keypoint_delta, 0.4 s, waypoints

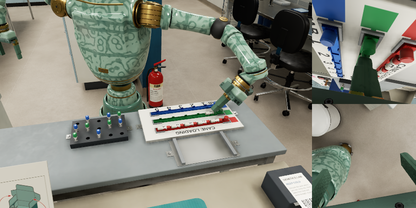R -735 492 1138, 0 100 0, -92 0 40, 110. L 235 565 774, -64 76 -13, 20 0 -98, 0. Base. Camera 1457, 0 57 82, 100 0 0

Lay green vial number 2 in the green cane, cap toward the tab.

R500499500 L485456499514508477511513525
